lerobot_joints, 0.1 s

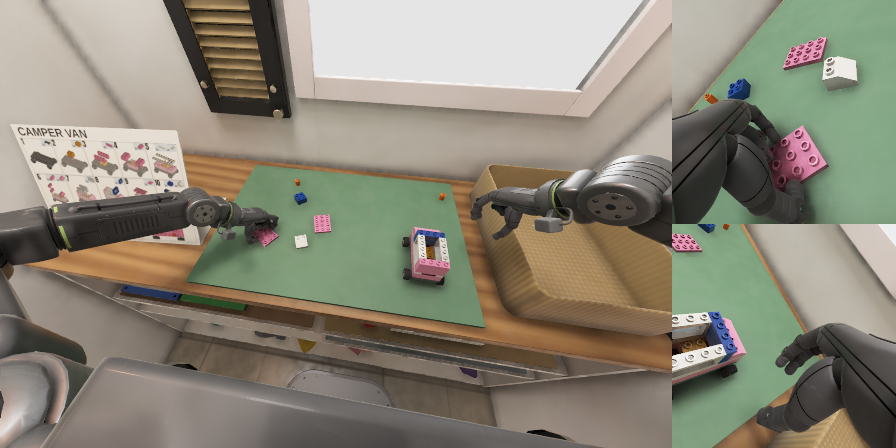R joints 122 76 -123 124 82 -49 22, 467 -262 167, -1 0 -100, 88 47 0, 44, tips 12 11 105, 20 67 106, 6 67 105, -9 34 55, -18 33 50. L joints 83 73 -110 109 86 -28 3, 471 268 13, -7 -12 -99, -83 55 0, 28, tips 13 -11 91, 13 -67 92, 5 -37 62, -8 -34 56, -18 -33 50. Torso joints 675. Base. Head 8 51. Camera 128 11 539, 62 9 -78, 15 -99 0
{"right_j1.pos": 121.9, "right_j2.pos": 76.4, "right_j3.pos": -123.3, "right_j4.pos": 123.5, "right_j5.pos": 82.0, "right_j6.pos": -49.3, "right_j7.pos": 22.0, "right_grip.pos": 54, "right_thumb_x.pos": 12.5, "right_thumb_y.pos": 10.9, "right_thumb_z.pos": 104.8, "right_index_x.pos": 19.7, "right_index_y.pos": 67.1, "right_index_z.pos": 105.6, "right_middle_x.pos": 5.7, "right_middle_y.pos": 67.3, "right_middle_z.pos": 105.4, "right_ring_x.pos": -8.6, "right_ring_y.pos": 34.1, "right_ring_z.pos": 55.3, "right_little_x.pos": -17.7, "right_little_y.pos": 32.5, "right_little_z.pos": 49.5, "left_j1.pos": 82.9, "left_j2.pos": 72.8, "left_j3.pos": -109.5, "left_j4.pos": 108.8, "left_j5.pos": 85.6, "left_j6.pos": -28.2, "left_j7.pos": 2.9, "left_grip.pos": 35, "left_thumb_x.pos": 12.7, "left_thumb_y.pos": -11.4, "left_thumb_z.pos": 90.9, "left_index_x.pos": 12.9, "left_index_y.pos": -67.4, "left_index_z.pos": 91.7, "left_middle_x.pos": 5.4, "left_middle_y.pos": -37.0, "left_middle_z.pos": 62.1, "left_ring_x.pos": -8.4, "left_ring_y.pos": -33.8, "left_ring_z.pos": 55.6, "left_little_x.pos": -17.6, "left_little_y.pos": -33.1, "left_little_z.pos": 50.1, "t1.pos": 674.7, "forward.pos": 0.0, "left.pos": 0.0, "turn_left.pos": 0.0, "pan.pos": 8.5, "tilt.pos": 51.3}

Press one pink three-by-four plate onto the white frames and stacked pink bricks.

{"right_j1.pos": 122.2, "right_j2.pos": 79.1, "right_j3.pos": -121.3, "right_j4.pos": 116.0, "right_j5.pos": 98.1, "right_j6.pos": -50.8, "right_j7.pos": -4.8, "right_grip.pos": 54, "right_thumb_x.pos": 12.6, "right_thumb_y.pos": 10.6, "right_thumb_z.pos": 104.8, "right_index_x.pos": 19.6, "right_index_y.pos": 66.6, "right_index_z.pos": 105.6, "right_middle_x.pos": 5.7, "right_middle_y.pos": 66.8, "right_middle_z.pos": 105.3, "right_ring_x.pos": -8.7, "right_ring_y.pos": 34.1, "right_ring_z.pos": 54.9, "right_little_x.pos": -17.5, "right_little_y.pos": 32.3, "right_little_z.pos": 49.3, "left_j1.pos": 82.7, "left_j2.pos": 72.7, "left_j3.pos": -109.6, "left_j4.pos": 108.6, "left_j5.pos": 85.4, "left_j6.pos": -28.0, "left_j7.pos": 2.9, "left_grip.pos": 29, "left_thumb_x.pos": 13.7, "left_thumb_y.pos": -14.6, "left_thumb_z.pos": 91.0, "left_index_x.pos": 13.9, "left_index_y.pos": -62.5, "left_index_z.pos": 91.7, "left_middle_x.pos": 5.5, "left_middle_y.pos": -37.0, "left_middle_z.pos": 62.2, "left_ring_x.pos": -8.5, "left_ring_y.pos": -33.8, "left_ring_z.pos": 54.7, "left_little_x.pos": -18.1, "left_little_y.pos": -33.2, "left_little_z.pos": 49.5, "t1.pos": 674.7, "forward.pos": 0.0, "left.pos": 0.0, "turn_left.pos": 0.0, "pan.pos": 8.4, "tilt.pos": 51.3}
